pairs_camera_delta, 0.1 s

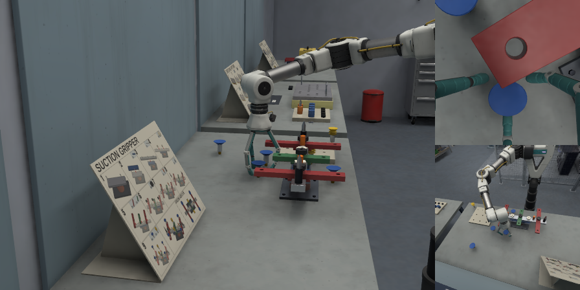R 142 85 1801, 1 96 28, 33 26 -91, 64, tips 0 -39 199, 33 19 199, -33 19 200. Base. Camera 603, 0 -96 -27

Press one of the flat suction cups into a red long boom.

position x=+1 y=+0 z=+0 grip=-11 thumb thumb_x=+0 thumb_y=+8 thumb_z=+0 index index_x=-7 index_y=-4 index_z=+0 middle middle_x=+7 middle_y=-4 middle_z=+0 | base forward=+0 left=+0 turn_left=+0.0
